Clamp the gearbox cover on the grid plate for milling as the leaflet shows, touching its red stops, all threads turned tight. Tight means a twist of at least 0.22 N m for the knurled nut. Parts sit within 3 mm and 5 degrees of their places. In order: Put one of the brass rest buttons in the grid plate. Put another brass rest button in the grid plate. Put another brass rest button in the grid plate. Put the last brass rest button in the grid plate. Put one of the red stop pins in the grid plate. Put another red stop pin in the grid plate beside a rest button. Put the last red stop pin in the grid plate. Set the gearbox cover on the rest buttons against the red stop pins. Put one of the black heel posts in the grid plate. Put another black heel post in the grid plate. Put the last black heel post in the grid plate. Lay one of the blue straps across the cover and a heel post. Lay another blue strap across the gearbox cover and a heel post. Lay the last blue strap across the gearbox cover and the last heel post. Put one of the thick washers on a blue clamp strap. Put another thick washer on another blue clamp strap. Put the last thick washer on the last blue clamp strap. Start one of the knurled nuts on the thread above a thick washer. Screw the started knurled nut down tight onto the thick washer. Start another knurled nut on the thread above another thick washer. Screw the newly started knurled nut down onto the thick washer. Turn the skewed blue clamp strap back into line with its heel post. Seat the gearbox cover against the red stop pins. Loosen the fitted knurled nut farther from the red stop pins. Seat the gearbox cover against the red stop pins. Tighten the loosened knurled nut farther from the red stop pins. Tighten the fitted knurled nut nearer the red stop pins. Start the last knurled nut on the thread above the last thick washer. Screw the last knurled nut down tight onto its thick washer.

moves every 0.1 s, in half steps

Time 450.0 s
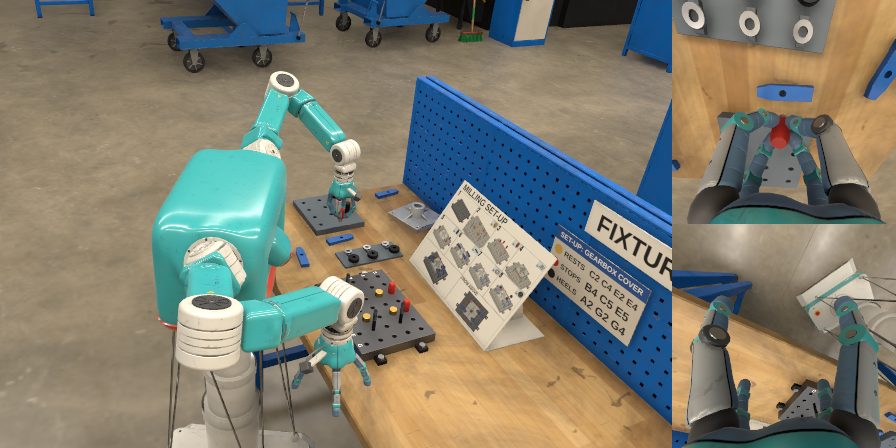C532 R504729467499600500488500599126t500427623i572500623m500572623r428500623e455654418 L511746661499600500475500403014t500511622i516500622m500484622r488500622e464666704

L536498379498492498500i487501493r513501493e616594488
L536498381500492500500i487501493r513501493e628588467
L536496381500492500500i487501493r513501493
L536498379500492500500i487501493r513501493
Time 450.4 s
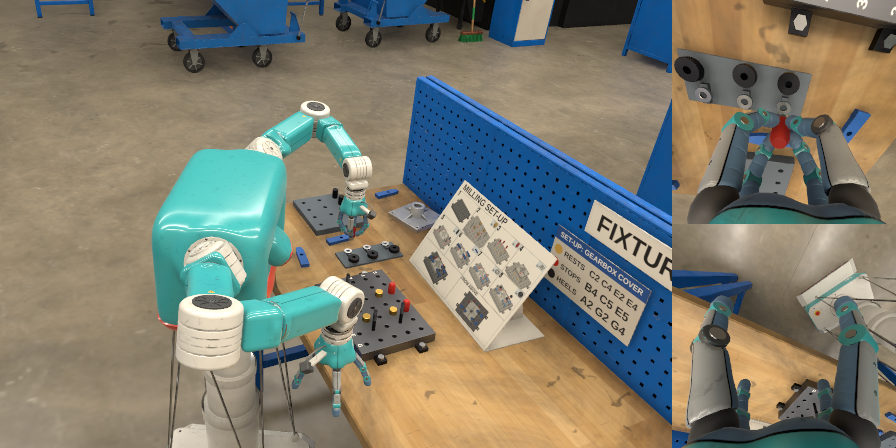C532 R504729467499600500488500599126t500427623i572500623m500572623r428500623e455654418 L521746633500600500481500402014t500511622i516500622m500484622r488500622e490685698

L536498379500492500500i487501493r513501493
L536498379500492500500i487501493r513501493
L534498379498492500500i487501493r513502493
L532502388498494500500i487501493r513502493
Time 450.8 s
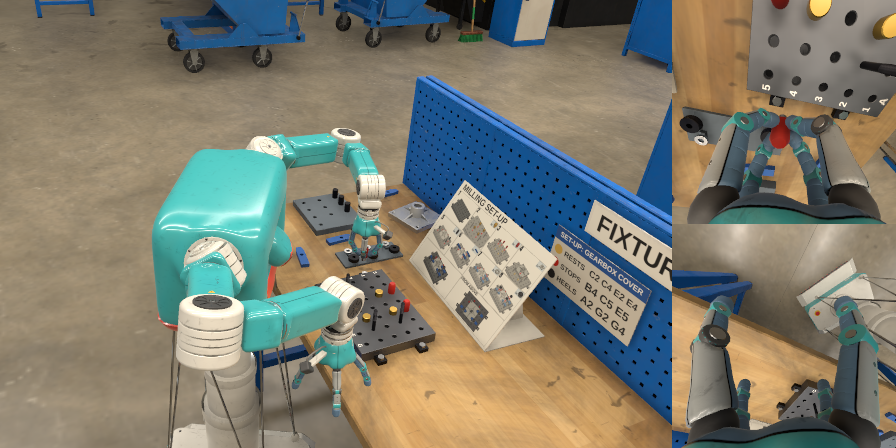C532 R504729467499600500488500599126t500427623i572500623m500572623r428500623e455654418 L528746610500600501487501401014t500511622i516500622m500484622r488500622e513697677

L527512403500494500500t500491495i487502493r513502493
L519522430500496498500i487502493r512502493
L509526461i487502493r512502493
L503520485i487502493r512502493
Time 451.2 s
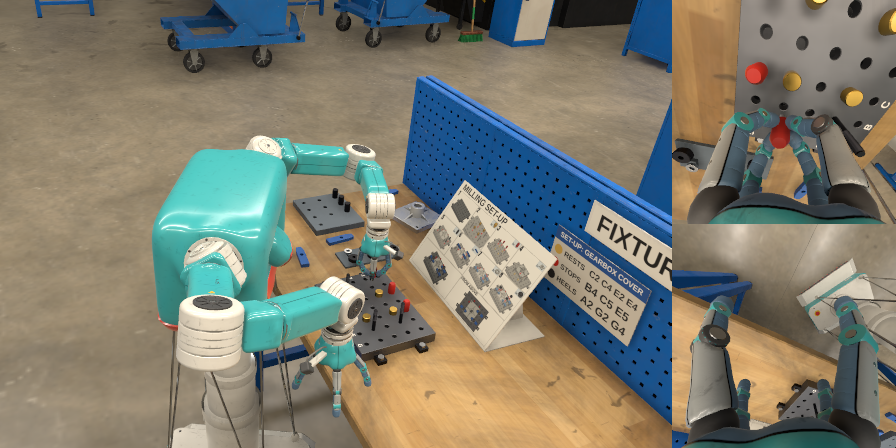C532 R504729467499600500488500599126t500427623i572500623m500572623r428500623e455654418 L534751591500600500490500400014t500511622i516500622m500484622r488500622e522702662

Li487502493r512502493
L500500500i487502493r512502493
Li487502493r512502493
Li487502493r512502493
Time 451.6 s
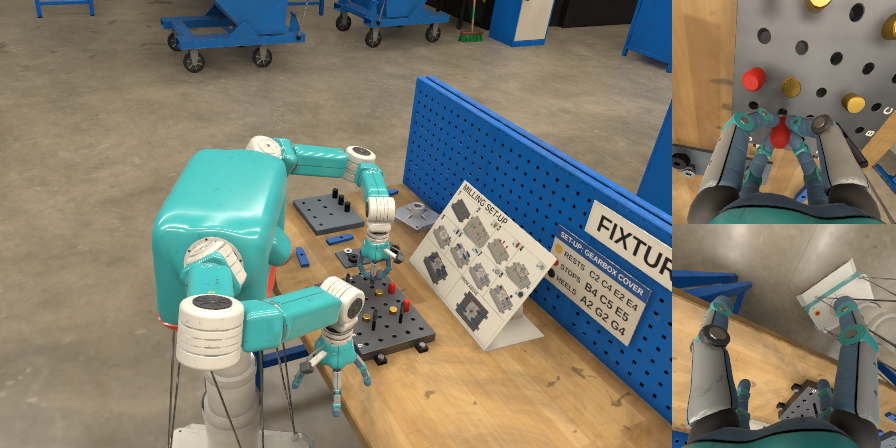C532 R504729467499600500488500599126t500427623i572500623m500572623r428500623e455654418 L534752591500600500490500400014t500511622i516500622m500484622r488500622e522702662

L498500498503500497500i487502493r512502493
L497508497508500492500i487502493r512502493
L497510497508500492500i487502493r512502493
L498510498i487502493r512502493
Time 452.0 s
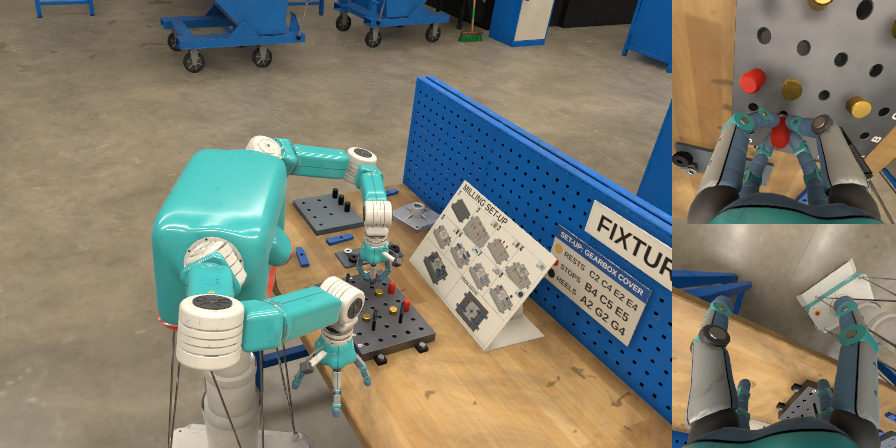C532 R504729467499600500488500599126t500427623i572500623m500572623r428500623e455654418 L534754590504600504490505401014t500511622i516500622m500484622r488500622e522703659

L498512500i487502493r512502493
L498514500i487502493r512502493
L500514500i487502493r512502493
L500514500i487502493m500514492r512502493
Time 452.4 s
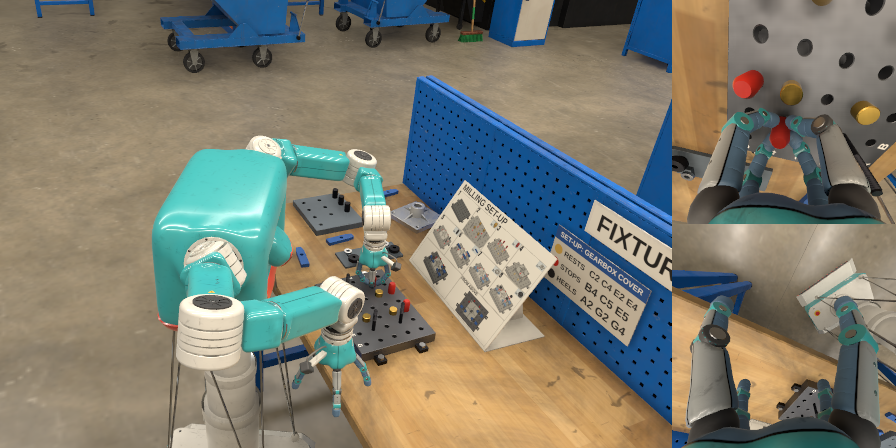C532 R504729467499600500488500599126t500427623i572500623m500572623r428500623e455654418 L534758590504600505490505401014t500512622i516500622m500484622r488500622e522705659

L498510500i487502493r512502493
L498502500i487502493r512502493
Li487502494r512502494
Li487502493r512502494
Lt500492496i488502494m500513494r511502495
Lt500496499i494501498m500506498r505501498
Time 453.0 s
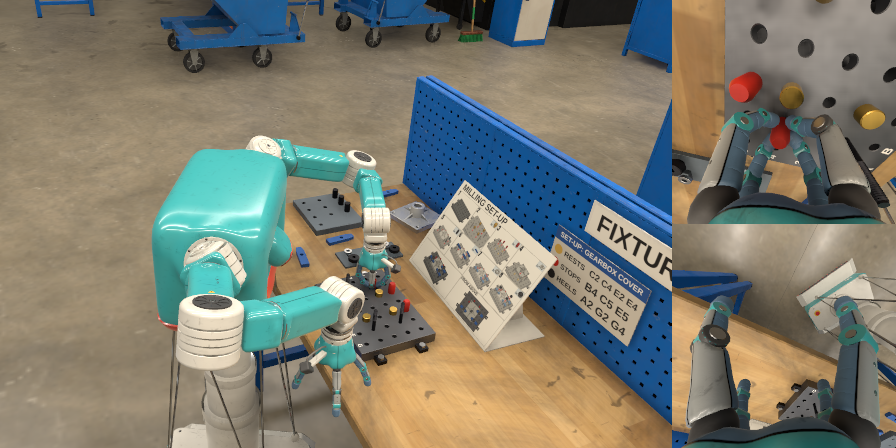C532 R504729467499600500488500599126t500427623i572500623m500572623r428500623e455654418 L534759590505600504490505401015t500512623i516500622m500484622r488500622e522705659

L498498500t500501500i501500500m500499500r500500499
Lt500502500i502500500m500498500r498500500
Lt500503500i503500500m500497500r497500500
Lt500504500i504500500m500497500r496500500
Lt500507500i505500500m500495500r494500500
L500494500i504500501m500496501r494500501
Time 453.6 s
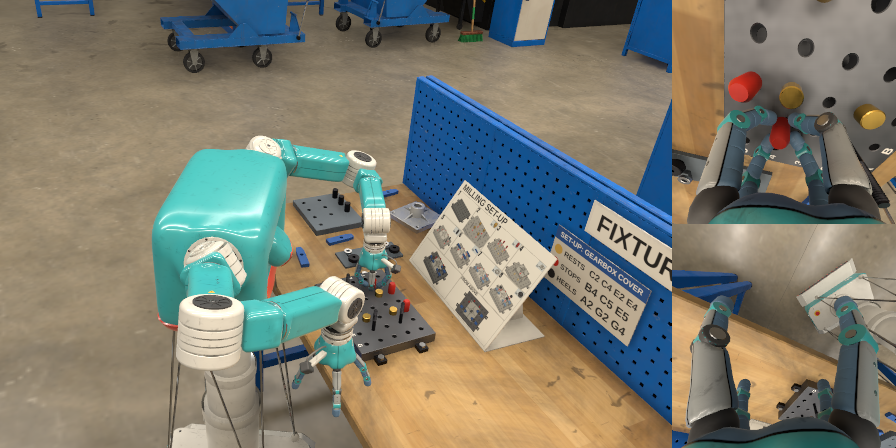C532 R504729467499600500488500599126t500427623i572500623m500572623r428500623e455654418 L534759590504600504490505401022t500516623i520500622m500480622r484500622e522705659

L500492500t500505500i501500501m500499501
L500478500497500503500r497500501
L500462502492500508500
L502450510494500508500
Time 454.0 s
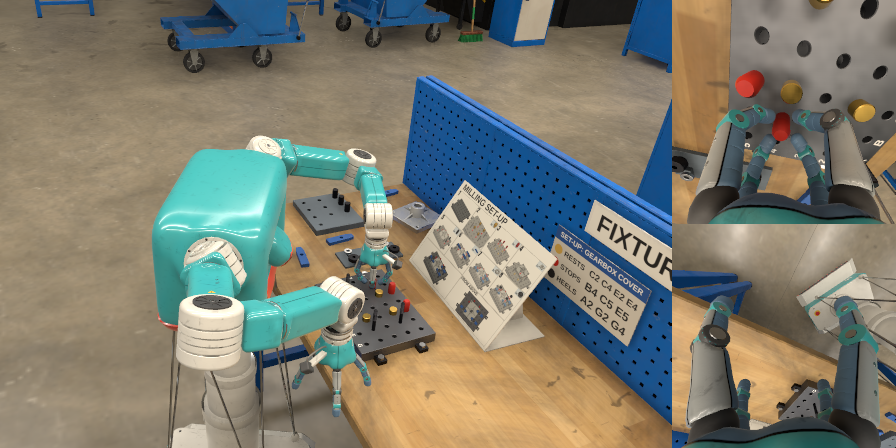C532 R504729467499600500488500599126t500427623i572500623m500572623r428500623e455654418 L534755590502600502490502400030t500521623i522500623m500478623r479500623e522703660

L506446519497500503500r499500500
L519454547
L533464581
L543480607
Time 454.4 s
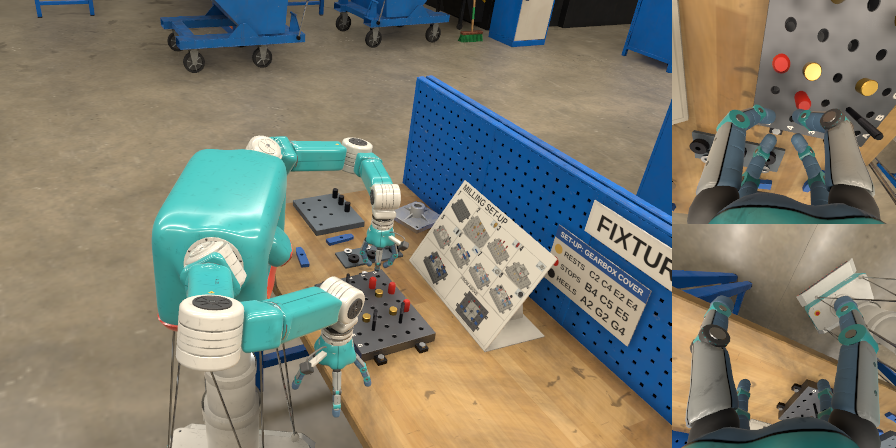C532 R504729467499600500488500599126t500427623i572500623m500572623r428500623e455654418 L538746600500600500490500400030t500522623i522500623m500479623r479500623e518697669

L548492620
L549496624
L551498624
L551498624
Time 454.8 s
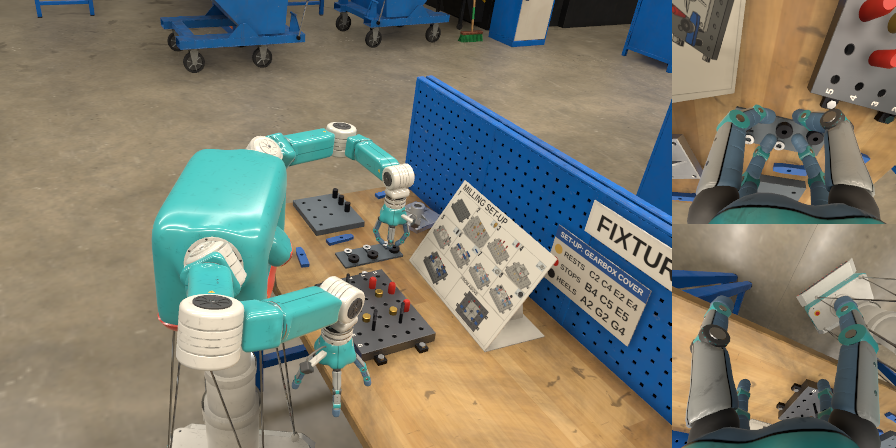C532 R504729467499600500488500599126t500427623i572500623m500572623r428500623e455654418 L549745627500600500490500400030t500522623i522500623m500479623r478500623e507692685

L551498624
L549498624
L549498622
L534498587
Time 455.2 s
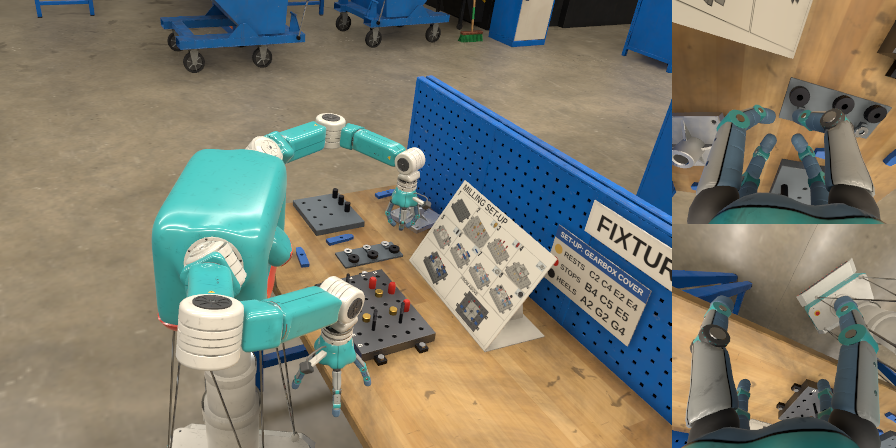C532 R504729467499600500488500599126t500427623i572500623m500572623r428500623e455654418 L560745653500600500490500400030t500522623i522500623m500479623r478500623e499689692

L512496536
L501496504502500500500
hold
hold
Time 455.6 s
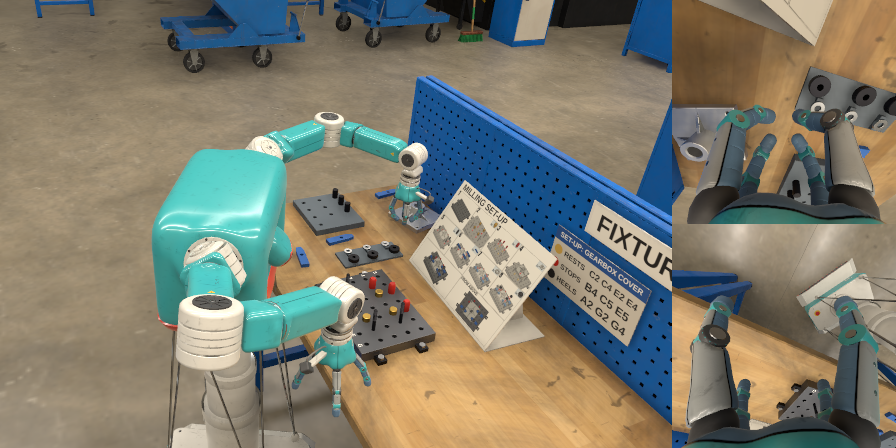C532 R504729467499600500488500599126t500427623i572500623m500572623r428500623e455654418 L562745658500600500491500400030t500522623i522500623m500479623r478500623e499689692

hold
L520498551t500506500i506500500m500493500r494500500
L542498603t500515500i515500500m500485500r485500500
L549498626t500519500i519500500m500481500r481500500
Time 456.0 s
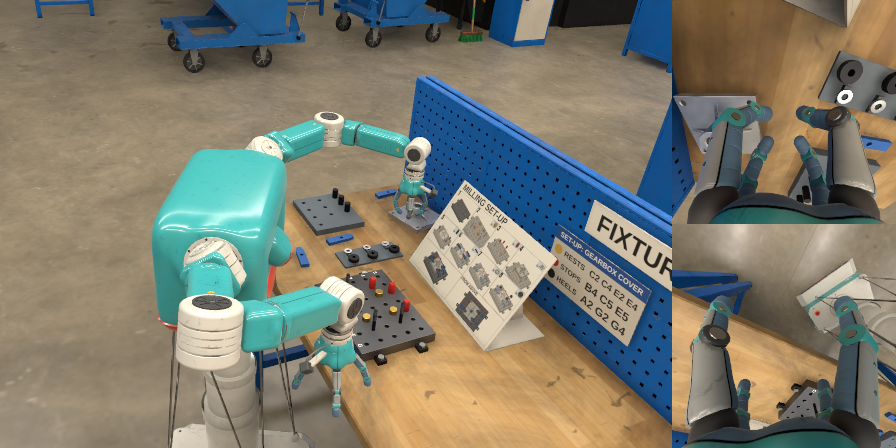C532 R504729467499600500488500599126t500427623i572500623m500572623r428500623e455654418 L568745672500600500491500400046t500530623i529500623m500471623r471500623e498689692

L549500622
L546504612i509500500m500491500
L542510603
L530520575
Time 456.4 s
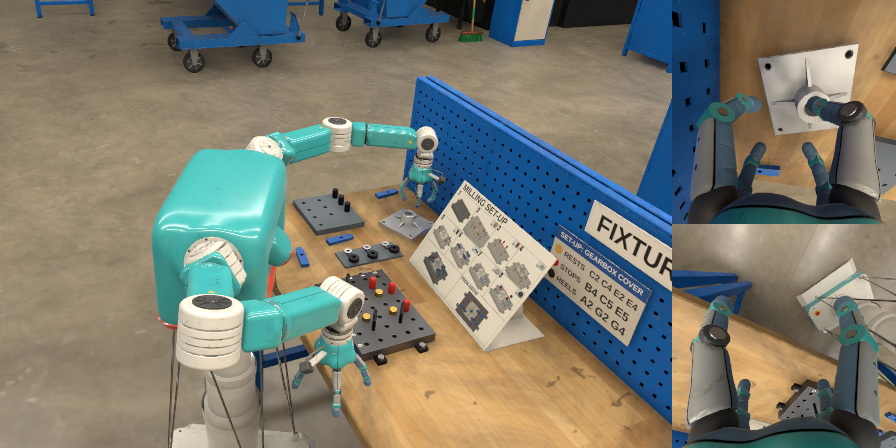C532 R504729467499600500488500599126t500427623i572500623m500572623r428500623e455654418 L577747696500600499491499400069t500541623i540500623m500459623r459500623e505690687

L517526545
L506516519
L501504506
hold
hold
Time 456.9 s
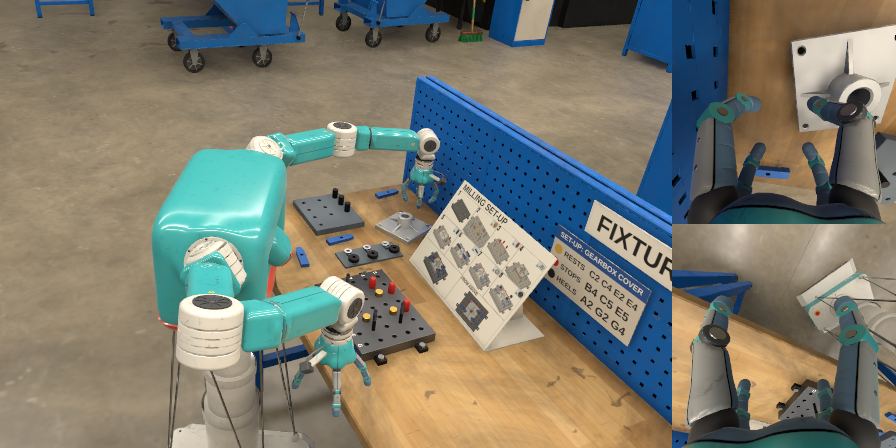C532 R504729467499600500488500599126t500427623i572500623m500572623r428500623e455654418 L579750699500600500491500400069t500541623i541500623m500459623r459500623e509692683

L491488490
L485478479500498500500
L472478459500492500500
L460484441500488500500
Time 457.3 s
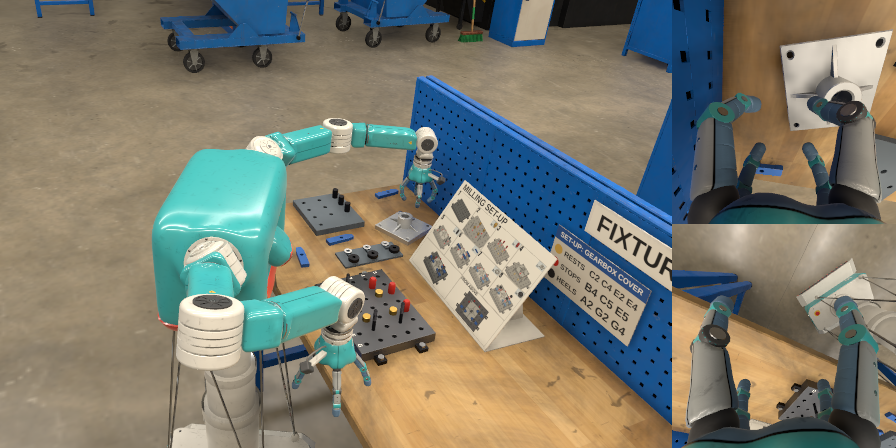C532 R504729467499600500488500599126t500427623i572500623m500572623r428500623e455654418 L576747695500600500493500400069t500541623i541500623m500459623r459500623e504690688

L453496437500484500500
L456506440498484500500
L469514456498488500500
L482516473
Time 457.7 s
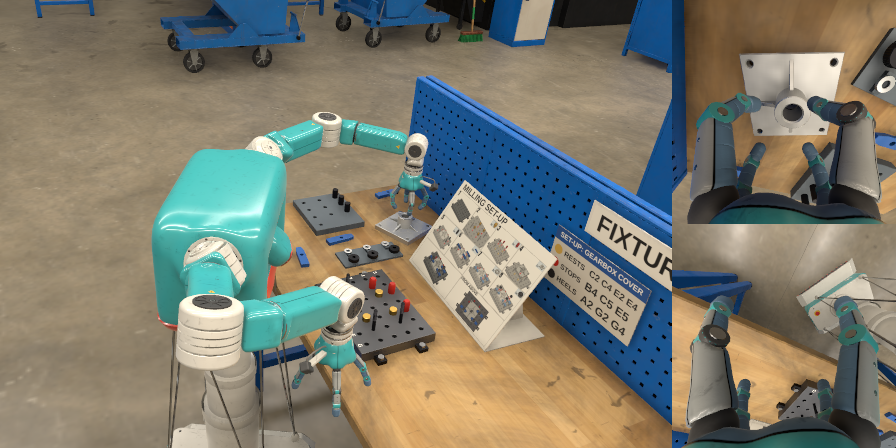C532 R504729467499600500488500599126t500427623i572500623m500572623r428500623e455654418 L567748682500600500504500400069t500541623i541500623m500459623r459500623e496689694

L491510488
hold
hold
hold
L500508498t500495500i495500500m500505500r505500500
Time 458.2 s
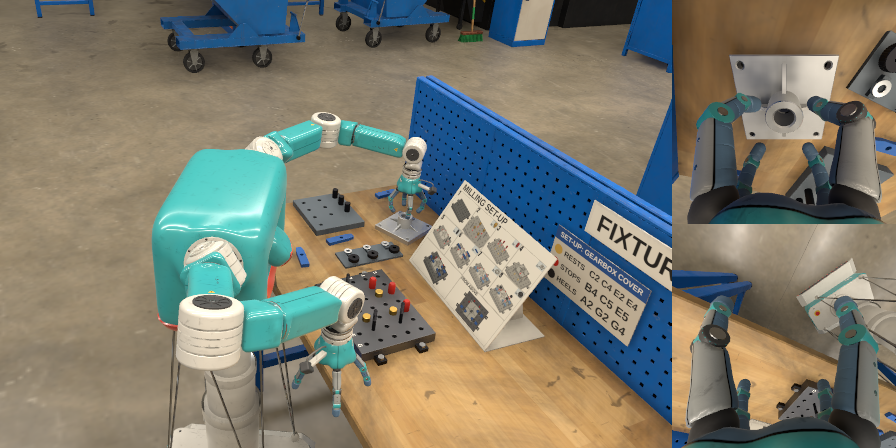C532 R504729467499600500488500599126t500427623i572500623m500572623r428500623e455654418 L566750681500600500504500400069t500541623i541500623m500459623r459500623e496690694

L500520498
L498530500t500495500r505500500
L498534500t500498500i497500500m500503500
L498528500t500492498i488500497m500512497r512500497
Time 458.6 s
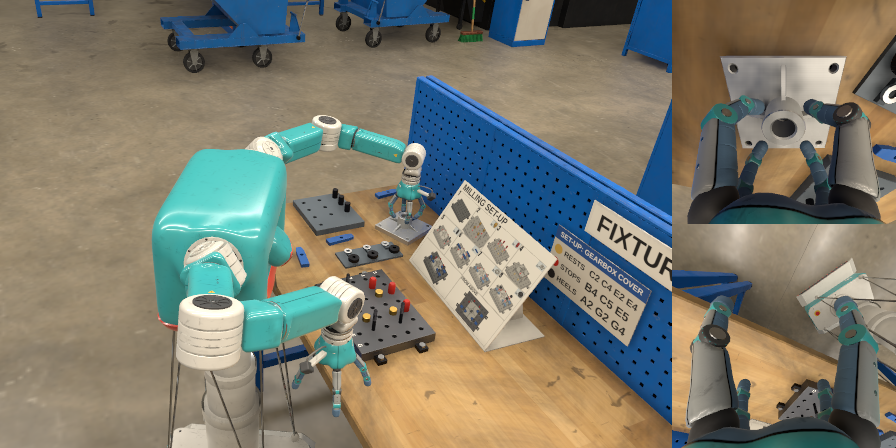C532 R504729467499600500488500599126t500427623i572500623m500572623r428500623e455654418 L566756681500600500504500400060t500536623i536500623m500464623r464500623e496693694

L500518500t500497499i496500499m500504499r505500499
L500508500t500492498i489500497m500511497r511500497
L498502500t500503501i505500501m500496501r496500501
Li505500502m500495502
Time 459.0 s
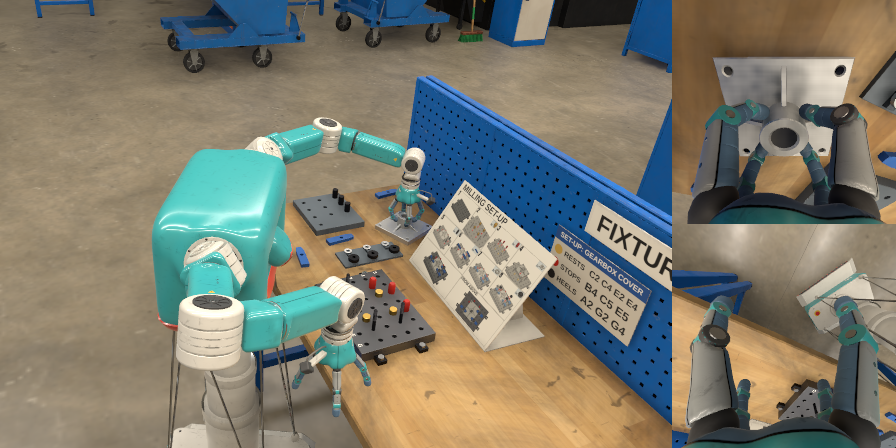C532 R504729467499600500488500599126t500427623i572500623m500572623r428500623e455654418 L567759681500600500504500400047t500531622i530500621m500471621r471500622e496694693

Li507500502m500493502r493500502
Lt500497501i498500501m500502501r502500501
Li495500500
Lm500505500r505500500
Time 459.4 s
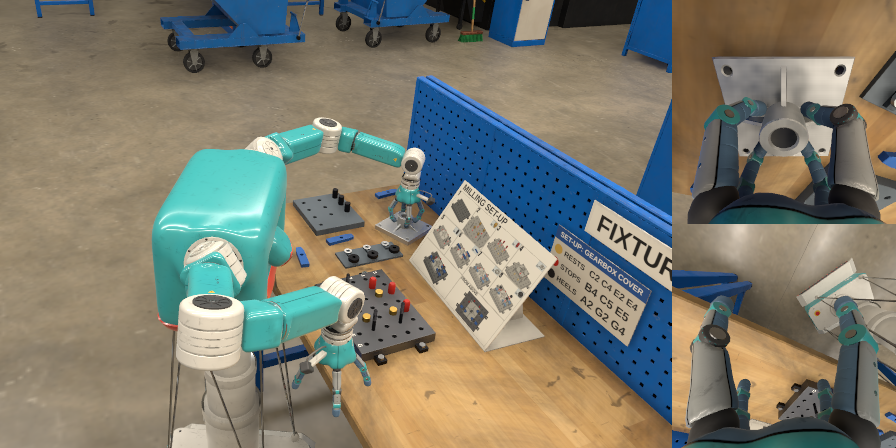C532 R504729467499600500488500599126t500427623i572500623m500572623r428500623e455654418 L566759681500600500504500400051t500532623i533500623m500468623r468500623e496694693

Lt500495500i495500500m500505500r505500500
Lt500495500i495500500m500505500r505500500
Lt500499500i499500500m500505500r505500500
Lt500495498i492500498m500507498r507500498
Lt500485494i479500491m500520491r520500491
Lt500476489i468500483m500531483r531500483
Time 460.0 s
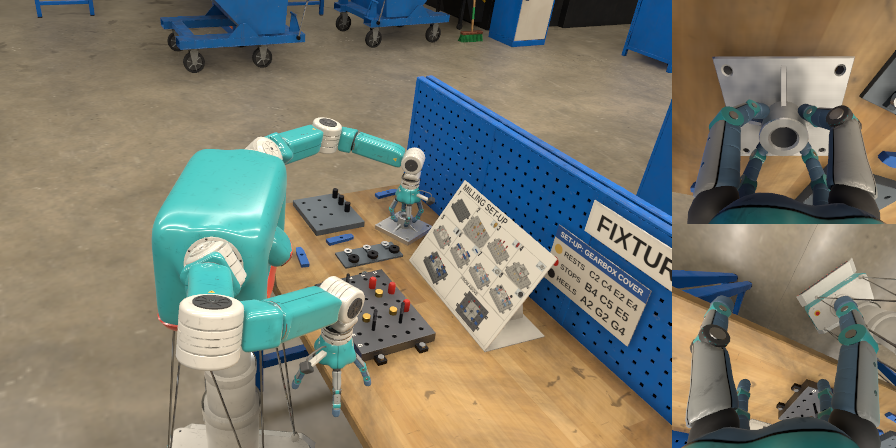C532 R504729467499600500488500599126t500427623i572500623m500572623r428500623e455654418 L566759681500600500504500400043t500529623i529500623m500472623r472500623e496694693

Lt500475488i466500481m500533482r533500482
Lm500531483r531500483
hold
Li467500482
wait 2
L502476498
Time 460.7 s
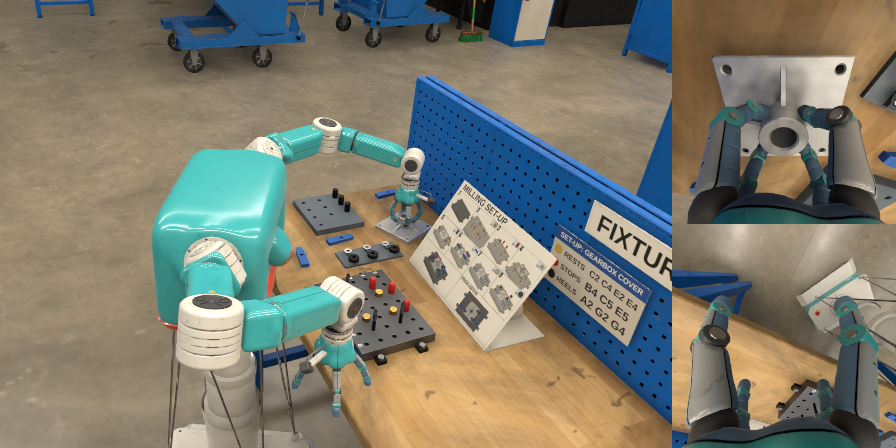C532 R504729467499600500488500599126t500427623i572500623m500572623r428500623e455654418 L566759681500600500504500400041t500528623i529500623m500474622r474500622e496694693

L501452496
L497418486
L489388472500504498500
L484382448500508498500
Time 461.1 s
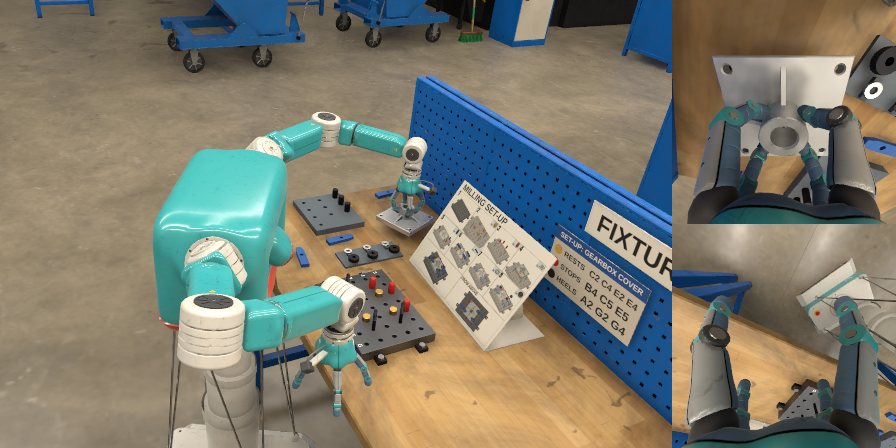C532 R505729467499600500488500599126t500427623i572500623m500572623r428500623e455654418 L566746678500600500503500400041t500528623i529500623m500474622r474500622e495688694

L479394427500510500500
L473414408500512500500
L468430397500512500500i466501481m501530483r530501483e514476489
L464450389500512500500i466501482m501530484r530501484e523482482
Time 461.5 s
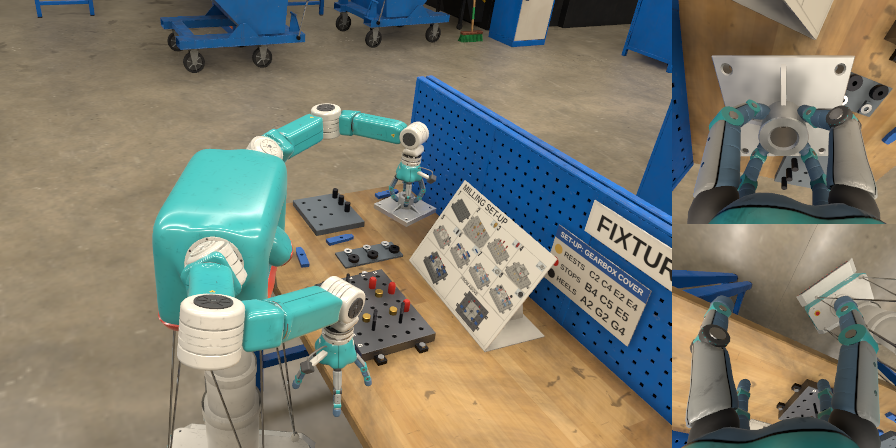C532 R505729467499600500488500599126t500427623i572500623m500572623r428500623e455654418 L560728659500600500494500400041t500528623i529500623m500474622r474500622e497682693

L463468383500510500500i466501482m502530484r530501484
L462482379498510500500i466501482m502530484r530501484
L462488379498512500500i466501481m502530484r530501484
L462490379500512500500i466501481m502530484r530501484
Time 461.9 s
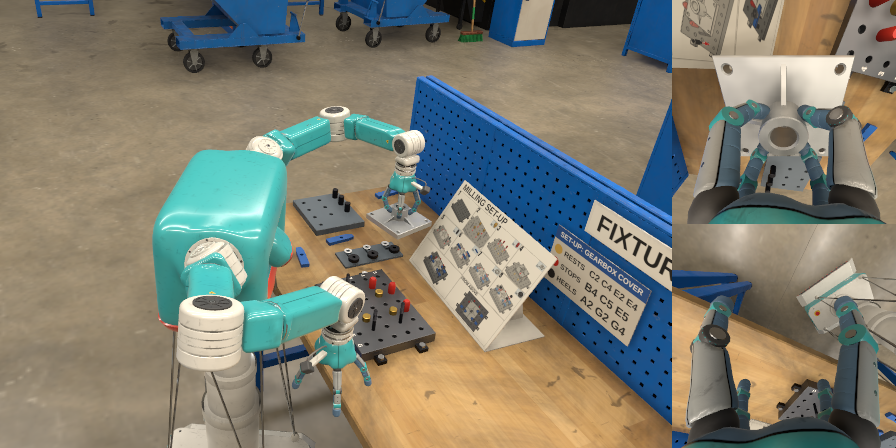C532 R505729467499600500488500599126t500427623i572500623m500572623r428500623e455654418 L553725634500600500486500401041t500528623i529500623m500474622r474500622e505682687

L462492379500510500500i466501481m502530484r530502484
L462492379498510500500i466502481m502530484r530502484
L463490381498512500500i466502481m502530484r529502484
L461490382500512500500i466502481m502530484r529502484
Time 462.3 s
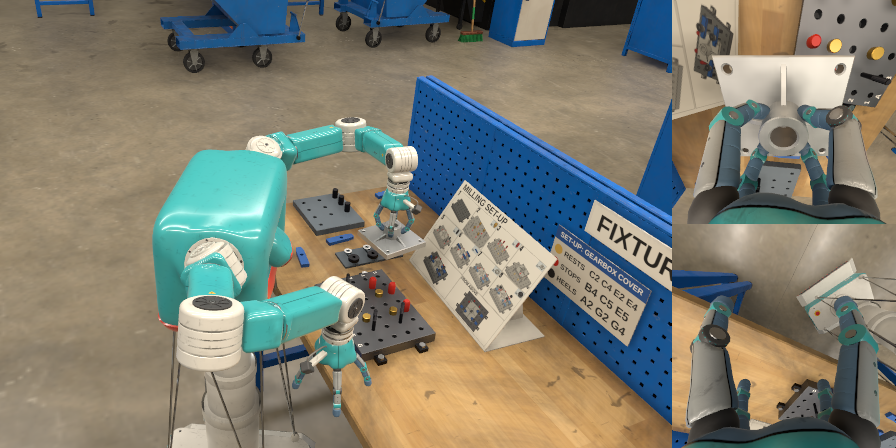C532 R505729467499600500488500599126t500427623i572500623m500572623r428500623e455654418 L545726608500600500478500402041t500528623i529500623m500474622r474500622e517684673

L460492380500512500500i466502481m502530484r529502484
L462490379500512500500i466502481m503530484r529502484
L463492383500510500500i466502481m503529484r529502484
L465500393498510498500i466502481m503529484r529502484
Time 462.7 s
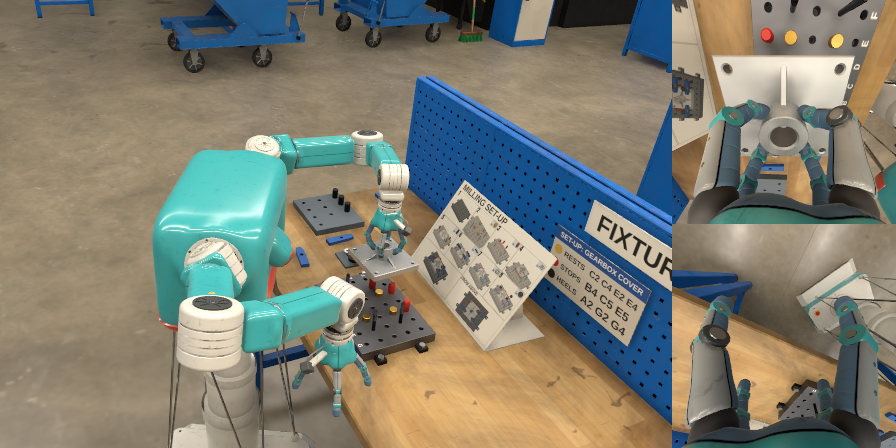C532 R505729467499600500488500599126t500427623i572500623m500572623r428500623e455654418 L538726583500600501470501405041t500528623i529500623m500474622r474500622e528685652

L469510409498508498500i466502481m503529484r529502484
L478516441500506500500i466502481m503529484r529502484
L487520472i466502481m503529484r529502484
L496512491i466502481m503529484r529502484
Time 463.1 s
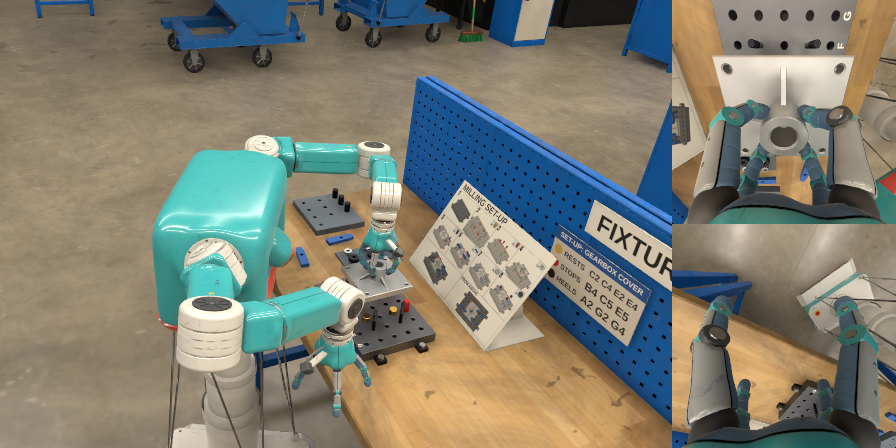C532 R504729467499600500488500599126t500427623i572500623m500572623r428500623e455654418 L534731569500600501465501406041t500528623i529500623m500474622r474500622e530688639

Li466502481m503529484r529503484
L498490500i465502481m503529484r529503484
Li465503481m503529484r529503484
Li465503480m503529484r529503484
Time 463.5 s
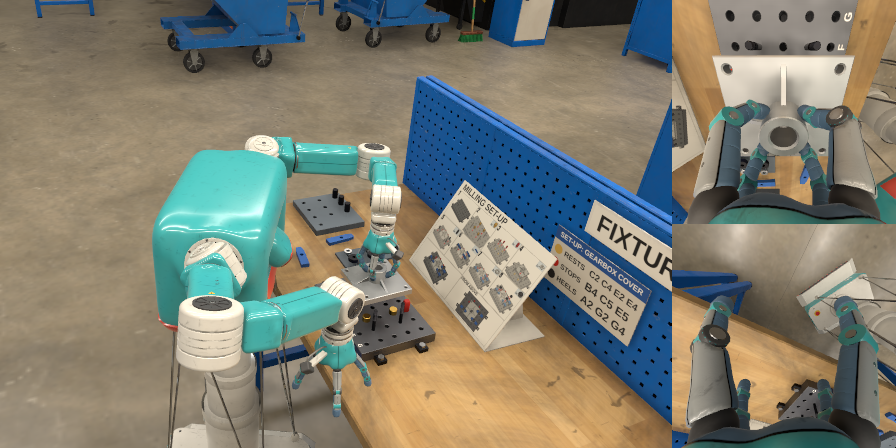C532 R504729467499600500488500599126t500427623i572500623m500572623r428500623e455654418 L534732568500600501465501406041t500528623i529500623m500474622r474500622e530688639

Li465503481m503529485r529503485
Li466503481m504529485r529503485
L496490501i466503481m504529485r529503485
Li465503480m504529484r529503484
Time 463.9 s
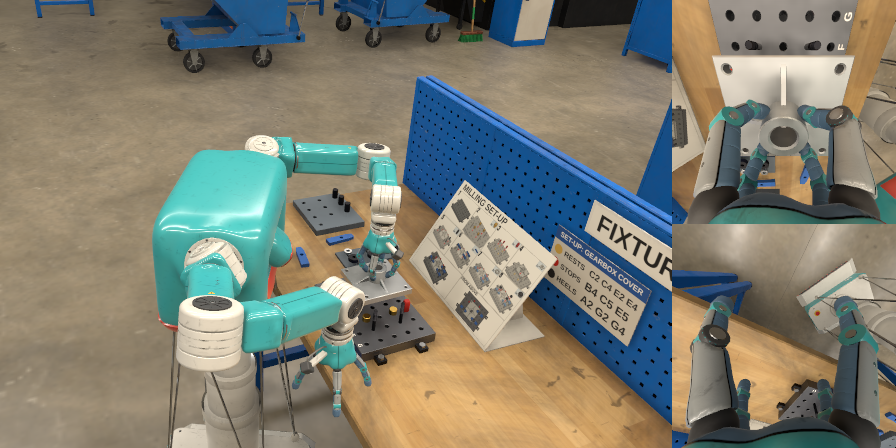C532 R505729467499600500488500599126t500427623i572500623m500572623r428500623e455654418 L533732568500600501465501406041t500528623i529500623m500474622r474500622e530688639

Li465503480m504529484r529503484
L498490498t500475488i465503481m504529485r529503485
Li466503481m504529485r529503485
L498492498498500498500i466503481m504529485r528503485
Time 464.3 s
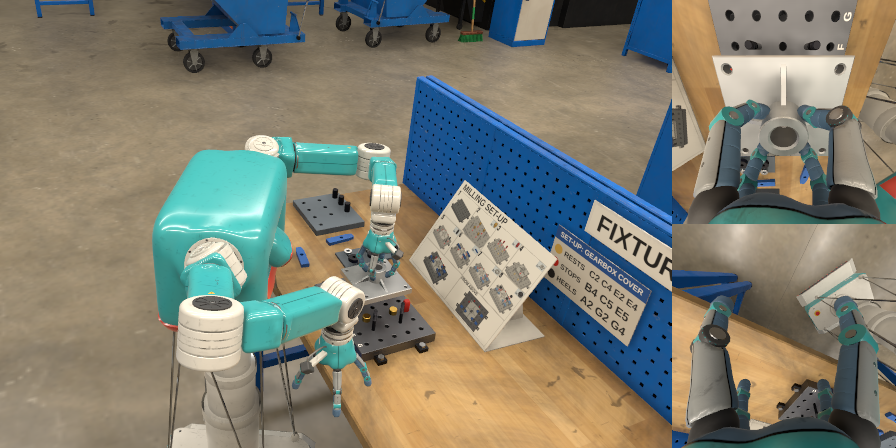C532 R505729467499600500488500599126t500427623i572500623m500572623r428500623e455654418 L533731568500600501465501406041t500528623i529500623m500474622r474500622e530688639

L498494498496500499500i465503481m504529485r528503485
L498506498i465503481m504529485r528503485
L498524498i465503481m504529485r528503485
L498536500i466503481m504529485r528503485
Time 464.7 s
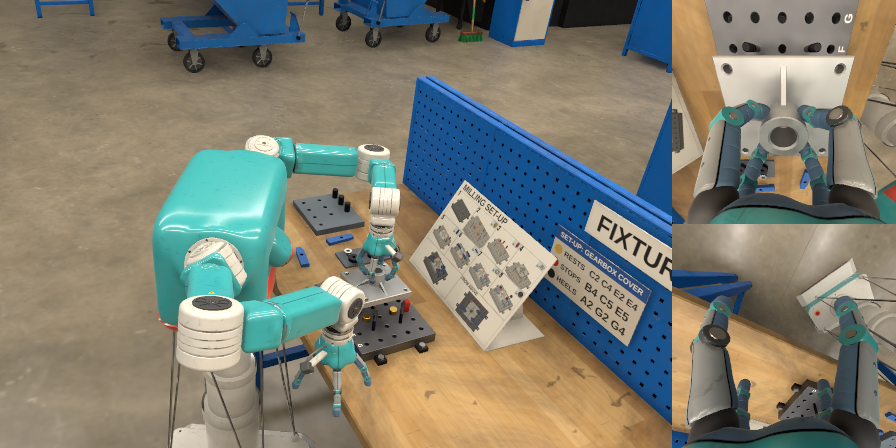C532 R504729467499600500488500599126t500427623i572500623m500572623r428500623e455654418 L533735568500600499465499406041t500528623i529500623m500474622r474500622e530691640

L498536500i465503481m504529485r528503485
L498532500i465503480m504529485r528503485
L498530500i465503480m504528485r528503485
L498524500i465503480m504528485r528503485
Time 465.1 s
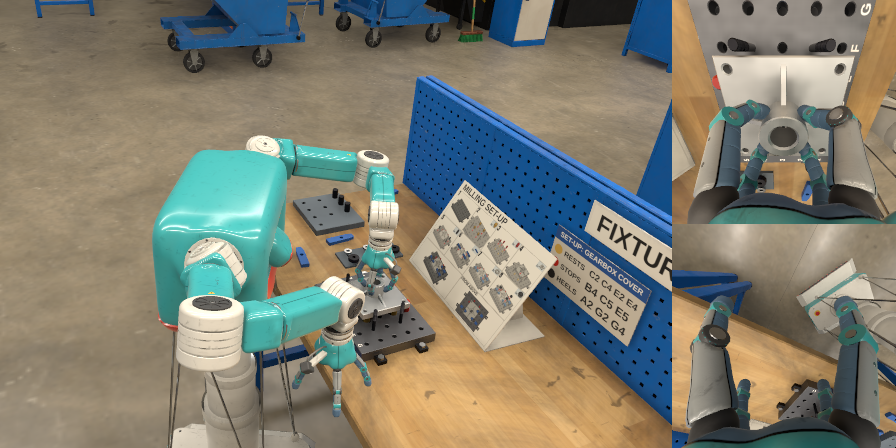C532 R504729467499600500488500599126t500427623i572500623m500572623r428500623e455654418 L534744568500600499466499406041t500528623i529500623m500474622r474500622e529696640

L496516499i466503480m504528485r528503485
L498506498i466503480m504528485r528504485
L498500500i466503480m505528485r528504485
Li465503480m505528485r528504485
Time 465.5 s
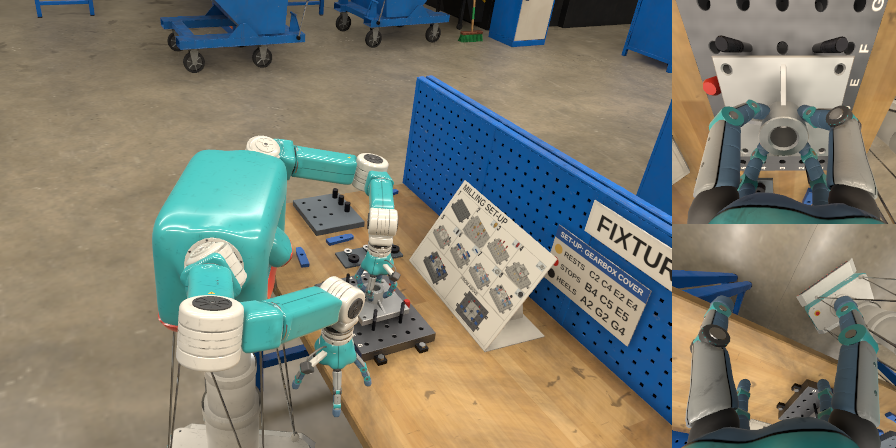C532 R504729467499600500488500599126t500427623i572500623m500572623r428500623e455654418 L534748568500600499466499406041t500528623i529500623m500474622r474500622e529698640

L496494501i466503481m505528486r528504486
Li466503481m505528486r527504486
Li466504481m505528486r527504486
Li466504481m505528486r527504486
Li466504481m505528486r527504486
L499492504500502500500i466504481m505528486r527504486
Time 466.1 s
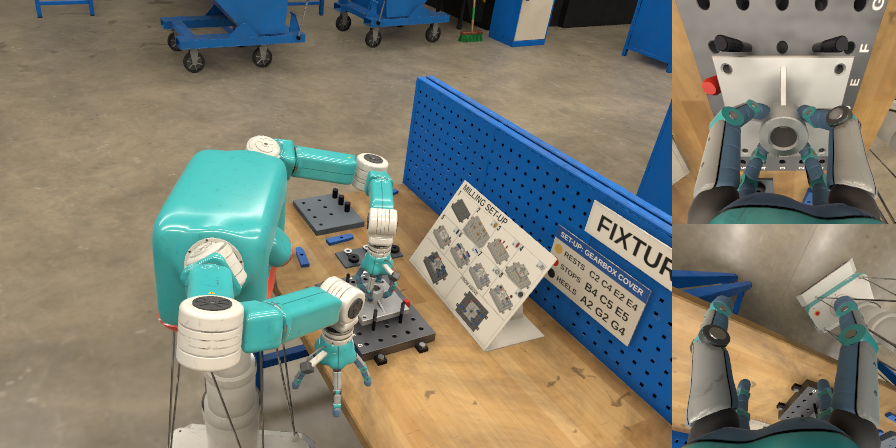C532 R504729467499600500488500599126t500427623i572500623m500572623r428500623e455654418 L534748568500600499465499406041t500528623i529500623m500474622r474500622e529698640

L499492506i466504481m505528486r527504486
L499490506i465504480m505528486r527504486
L499490504i465504480m505528486r527504486
Li465504480m505528486r527504486
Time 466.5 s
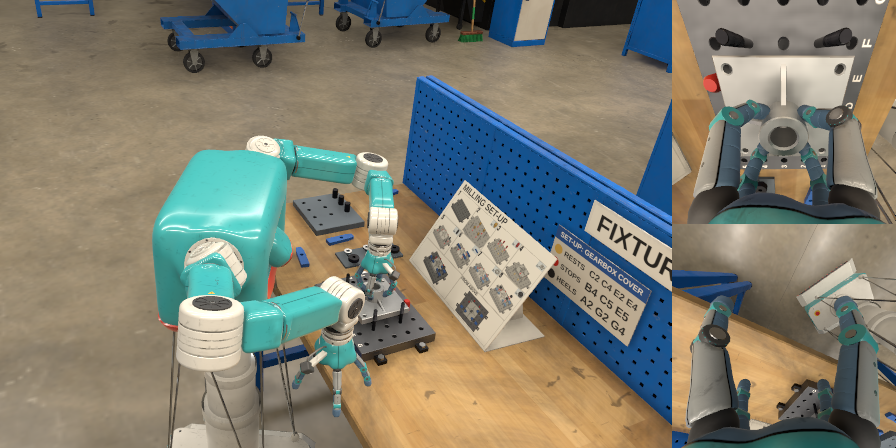C532 R505729467499600500488500599126t500427623i572500623m500572623r428500623e455654418 L534748569500600499465499406041t500528623i529500623m500474622r474500623e529698641

Li466504481m505528486r527504486
Li466504481m505528486r527504486
Li465504480m505527486r527504486
Li465504480m505527486r527504486
L500492500i465504480m506527486r527504486
L500492500500498498500i466504480m506527486r527504486
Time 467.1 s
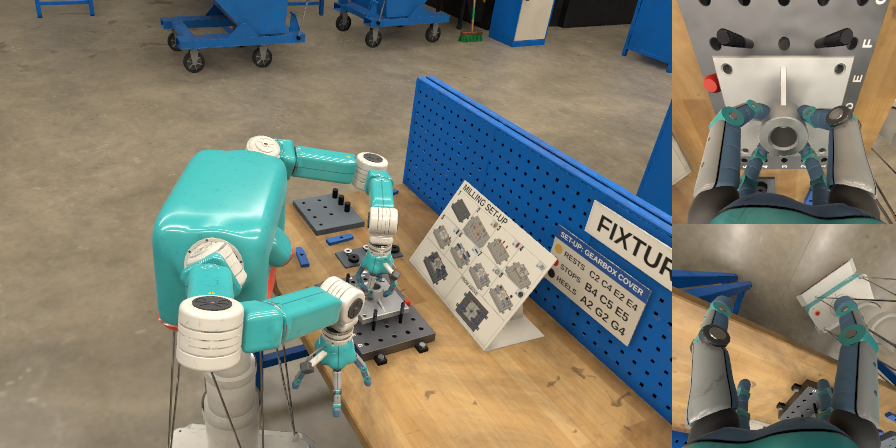C532 R504729467499600500488500599126t500427623i572500623m500572623r428500623e455654418 L534748569500600499465499406041t500528623i529500623m500474622r474500622e529698641

Li466504480m506527486r526504486
Lt501475488i465504480m506527486r526504487
Lt501476488i465504480m506527486r526504487
Lt501476488i465504480m506527486r526505487
L498490502i465504480m506527486r526505487
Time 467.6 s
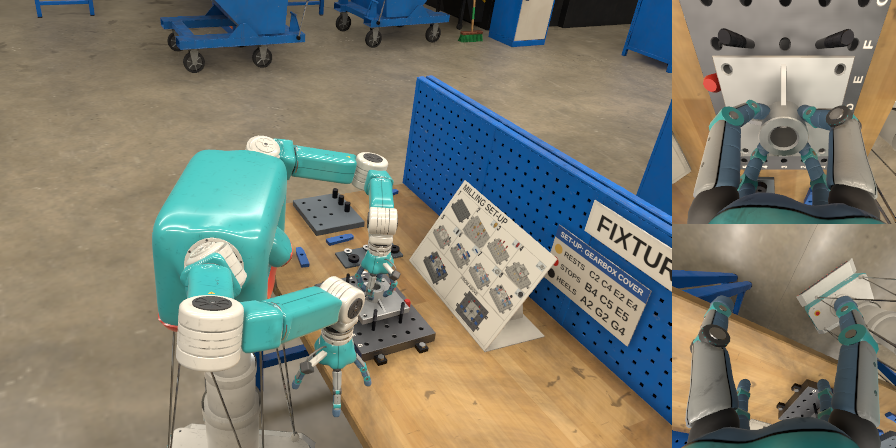C532 R504729467499600500488500599126t500427623i572500623m500572623r428500623e455654418 L534748569501600499465499406041t500528623i529500623m500474622r474500623e529698641

L499490504t501475488i465504480m506527487r526505487
Li465504480m506527487r526505487
L498492502t501476488i465504480m506527487r526505487
Lt501476488i465504480m506527486r526505487
L498492500500500500500t501476488i465504480m506527486r526505487
